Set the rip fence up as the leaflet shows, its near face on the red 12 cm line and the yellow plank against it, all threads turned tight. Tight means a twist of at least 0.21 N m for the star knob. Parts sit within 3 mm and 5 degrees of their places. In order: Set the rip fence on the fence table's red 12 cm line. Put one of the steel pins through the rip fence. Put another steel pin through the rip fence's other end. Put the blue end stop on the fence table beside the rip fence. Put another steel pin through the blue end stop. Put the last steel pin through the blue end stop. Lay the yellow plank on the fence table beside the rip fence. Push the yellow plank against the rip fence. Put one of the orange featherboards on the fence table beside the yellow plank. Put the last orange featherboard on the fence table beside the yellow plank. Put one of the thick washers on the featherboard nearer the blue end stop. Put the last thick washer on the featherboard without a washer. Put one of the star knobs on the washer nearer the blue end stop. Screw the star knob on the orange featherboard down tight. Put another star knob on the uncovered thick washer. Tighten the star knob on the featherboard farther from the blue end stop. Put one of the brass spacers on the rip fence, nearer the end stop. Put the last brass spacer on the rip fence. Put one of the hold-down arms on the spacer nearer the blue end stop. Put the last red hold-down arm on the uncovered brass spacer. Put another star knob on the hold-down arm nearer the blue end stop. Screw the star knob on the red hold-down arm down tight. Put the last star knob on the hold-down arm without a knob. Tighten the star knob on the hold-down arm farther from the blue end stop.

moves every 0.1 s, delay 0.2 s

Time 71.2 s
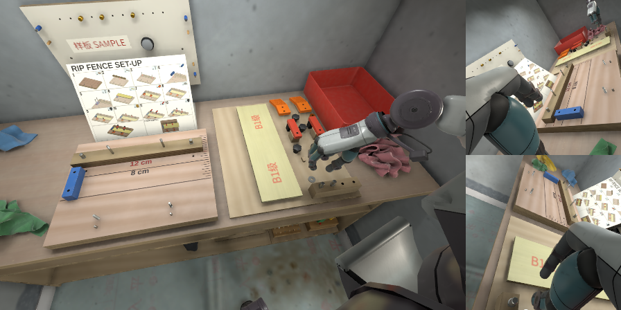C554 R569627333499600500401499515012t521535653i523581655m509554593e671538256 L322603297526594523429534438119t521514652i530370654m506370654e352596192 E473554

R516508500
hold
R501500501500501499500
hold
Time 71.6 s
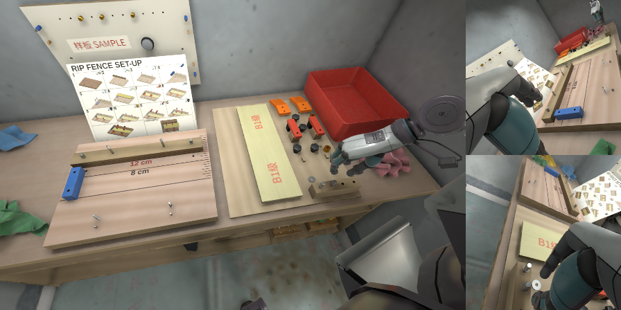C554 R583631332499600500401499517012t521535653i523581655m509554593e671538246 L322603297526594522429534438119t521514652i530370654m506370654e352596192 E473554

R500500500
R499502499
R495511496
R491520493
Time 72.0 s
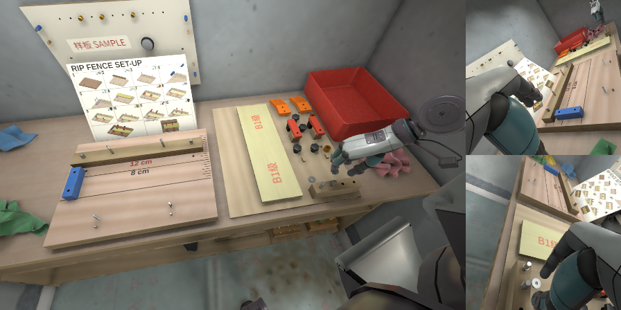C554 R584631332500600500402500518012t521535653i523581655m509554593e671538246 L322604297526594522429534438119t521514652i530370654m506370654e353596192 E473554

R492525493500499500500
R496524496e500504510
R498514499
R500504500
